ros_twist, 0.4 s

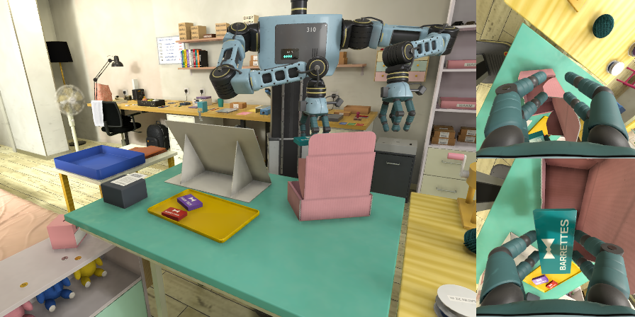R 400 3 243, 0 -1 -100, 98 21 0, 48, tips 19 -32 130, 19 32 131, -19 32 131, -19 -32 131. L 422 253 280, 25 -1 -97, 96 10 24, 26, tips 18 21 131, 19 -21 131, -19 -21 131, -19 21 131. Base. Camera 1327 -213 493, -95 -3 -32, -2 100 -3

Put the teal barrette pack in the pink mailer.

right_twist: {linear: {x: 0.030, y: 0.046, z: -0.220}, angular: {x: 0.00, y: 0.00, z: -0.19}}
right_gripper: {position: 0.033}
right_thumb: {thumb_x: 0.000, thumb_y: 0.000, thumb_z: 0.000}
right_index: {index_x: 0.000, index_y: 0.000, index_z: 0.000}
right_middle: {middle_x: 0.000, middle_y: 0.000, middle_z: 0.000}
right_ring: {ring_x: 0.000, ring_y: 0.000, ring_z: 0.000}
left_twist: {linear: {x: 0.000, y: 0.000, z: 0.000}, angular: {x: 0.00, y: 0.00, z: 0.00}}
left_gripper: {position: 0.025}
left_thumb: {thumb_x: 0.000, thumb_y: 0.000, thumb_z: 0.000}
left_index: {index_x: 0.000, index_y: 0.000, index_z: 0.000}
left_middle: {middle_x: 0.000, middle_y: 0.000, middle_z: 0.000}
left_ring: {ring_x: 0.000, ring_y: 0.000, ring_z: 0.000}
cmd_vel: {linear: {x: 0.000, y: 0.000}, angular: {z: 0.000}}
